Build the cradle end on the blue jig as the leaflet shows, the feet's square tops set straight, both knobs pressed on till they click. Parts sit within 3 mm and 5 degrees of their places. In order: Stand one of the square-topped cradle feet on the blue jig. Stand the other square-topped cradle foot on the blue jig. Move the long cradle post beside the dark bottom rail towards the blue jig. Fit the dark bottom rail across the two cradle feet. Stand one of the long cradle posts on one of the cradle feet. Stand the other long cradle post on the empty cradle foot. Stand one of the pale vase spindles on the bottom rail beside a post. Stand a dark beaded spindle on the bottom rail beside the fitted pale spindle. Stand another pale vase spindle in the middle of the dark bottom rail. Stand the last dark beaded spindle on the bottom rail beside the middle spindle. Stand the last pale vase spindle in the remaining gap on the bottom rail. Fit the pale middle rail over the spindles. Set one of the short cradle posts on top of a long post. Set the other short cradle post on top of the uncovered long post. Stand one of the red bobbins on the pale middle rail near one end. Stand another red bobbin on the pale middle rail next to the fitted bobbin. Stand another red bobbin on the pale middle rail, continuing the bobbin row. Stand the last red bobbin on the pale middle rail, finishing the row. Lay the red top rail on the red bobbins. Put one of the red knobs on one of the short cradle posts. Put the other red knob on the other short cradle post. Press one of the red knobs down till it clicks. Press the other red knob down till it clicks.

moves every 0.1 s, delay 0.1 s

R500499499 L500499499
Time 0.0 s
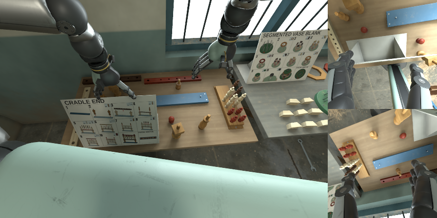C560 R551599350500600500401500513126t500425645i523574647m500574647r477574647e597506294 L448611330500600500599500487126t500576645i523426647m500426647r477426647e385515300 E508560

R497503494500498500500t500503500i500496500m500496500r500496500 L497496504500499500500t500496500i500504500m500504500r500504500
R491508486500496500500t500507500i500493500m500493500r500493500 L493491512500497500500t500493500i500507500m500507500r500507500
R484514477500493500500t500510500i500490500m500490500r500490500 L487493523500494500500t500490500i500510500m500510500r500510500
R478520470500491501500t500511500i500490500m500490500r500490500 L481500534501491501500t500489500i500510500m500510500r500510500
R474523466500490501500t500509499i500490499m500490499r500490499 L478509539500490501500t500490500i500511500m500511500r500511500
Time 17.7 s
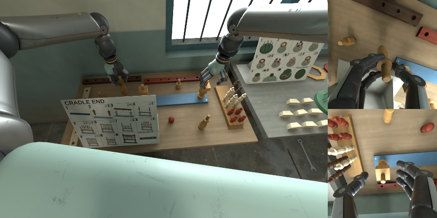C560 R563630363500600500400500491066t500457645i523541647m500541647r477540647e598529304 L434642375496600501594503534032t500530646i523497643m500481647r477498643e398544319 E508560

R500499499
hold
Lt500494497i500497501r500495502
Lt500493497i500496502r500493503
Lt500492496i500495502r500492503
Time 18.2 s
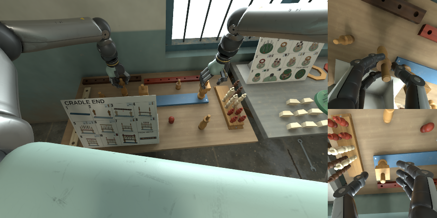C560 R563630363500600500400500491066t500457645i523541647m500541647r477540647e599529304 L435645375496600501594503534031t500529646i523497644m500480647r477497643e398545319 E508560

Lt500490497r500494503
L501498500t500490496i500500501r500498501
Lt500490498i500504499r500504499
hold
hold
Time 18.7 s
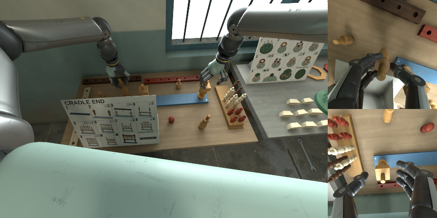C560 R563630363500600500400500491066t500457645i523541647m500541647r477540647e599529304 L435645375496600501594503534031t500525644i523492646m500476648r477490647e398545319 E508560

L500500499501500501500
L500502499
L501503499502500502500t500502501i500505497r500505497
L500502499502499503500t500503502i500507497r500506497
L500502499502500502500t500503501i500508496r500507496
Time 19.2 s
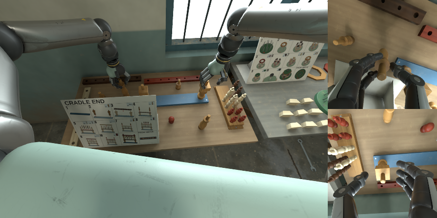C560 R563630363500600500400500491066t500457645i523541647m500541647r477540647e599529304 L435646375495600502594504534031t500526645i523493646m500477648r477493646e399545319 E508560

L501503499502500502500i500508496r500507497
L501504499t500496499
L501505499t500491498i500504498r500502499
L500506499
L500508498
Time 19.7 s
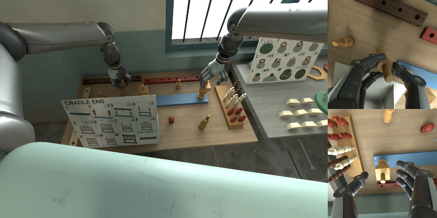C560 R563630363500600500400500491066t500457645i523541647m500541647r477540647e599529304 L435648375492600505594506535031t500531646i523498643m500482647r477499643e399547320 E508560

L500509498t500494499i500497502r500496502
L500508499t500491498i500495503r500494503
L501504499t500489496i500494503r500492503
Lt500488496i500495502r500493503
L500500499t500489496i500498500r500497501
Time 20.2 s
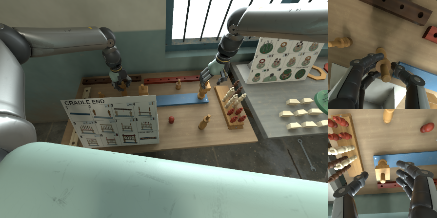C560 R563630363500600500400500491066t500457645i523541647m500541647r477540647e599529304 L435653375492600505594506535029t500527645i523493646m500480647r477493645e400549320 E508560

Li500502498r500502499
Lt500495499i500503498m500505499
L499499498t500499500i500501500m500502500r500501500
L497500498t500502501i500499501m500501500r500499501
L495500498t500502500m500500499r500498501
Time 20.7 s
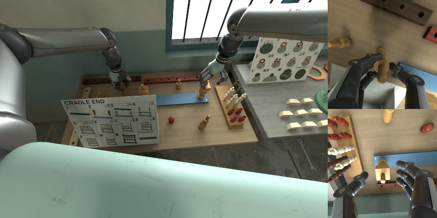C560 R563630363500600500400500491066t500457645i523541647m500541647r477540647e599529304 L435653375492600505594506535029t500523644i523491646m500477648r477492646e400549320 E508560

L494500498t500502500i500498500m500500499r500497500
L494499498t500502500i500498500m500499500
L495499498t500504500i500496500m500497500r500496500
L496498498t500507500i500491500m500493500r500491500
L498498498t500511500i500485500m500492499r500485500
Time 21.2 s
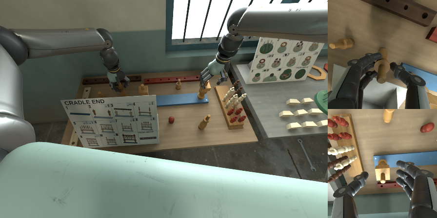C560 R563630363500600500400500491066t500457645i523541647m500541647r477540647e599529304 L432653375492600505594506535033t500526644i523489646m500476647r477488646e398549319 E508560

Lt500513500i500480500m500491499r500480500
L500499499t500512500i500482500m500492499r500482500
Lt500508501m500495500
Lt500503501
L500497498i500497500
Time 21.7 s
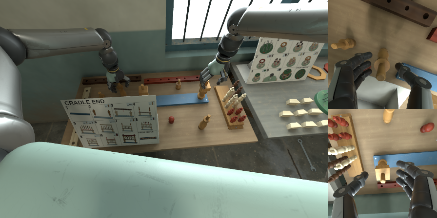C560 R563630363500600500400500491066t500457645i523541647m500541647r477540647e599529304 L431653375492600505594506535058t500541644i523467647m500465646r477466647e397549319 E508560

L501488498t500498500
L501477499t500497500
L498466498t500497500
L494459498499500499500t500497500e496474495
L483463498498500497500e491474491
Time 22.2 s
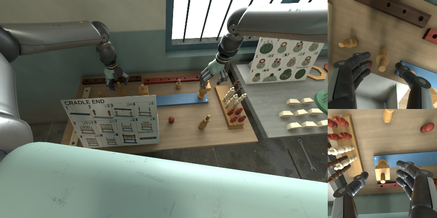C560 R563630363500600500400500491066t500457645i523541647m500541647r477540647e598529304 L430645374492600505594506535058t500540645i523464647m500464647r477464646e396545317 E508560

L472471497497500495500e486484488
L471481497497500495500e487491489
L478488498497500496500e493496494
L490494499
L498498499
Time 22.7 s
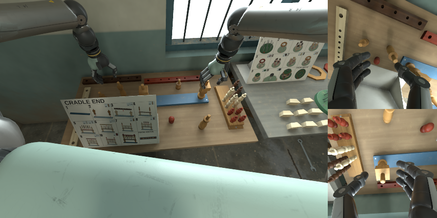C560 R563629364500600500400500491066t500457645i523541647m500541647r477540647e599529304 L419631373499600500594501535056t500538645i523464647m500464647r477464646e389536311 E508560

hold
hold
hold
B506498505
B516496514
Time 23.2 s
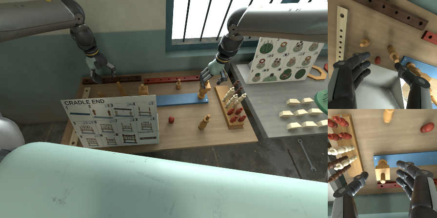C560 R563630363500600500400500491066t500457645i523541647m500541647r477540647e599529304 L418631373499600499594501535056t500538645i523464647m500464647r477464646e388536311 E508560

B527493523
B536491530
B542489535
B545488538
B545488539
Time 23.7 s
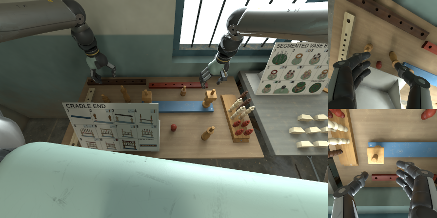C560 R563630364500600500400500491066t500457645i523541647m500541647r477540647e598529304 L419631374499600499594501535056t500538645i523464647m500464647r477464646e389536312 E508560

B542490536
B535492530
B526494523
B516496514
hold
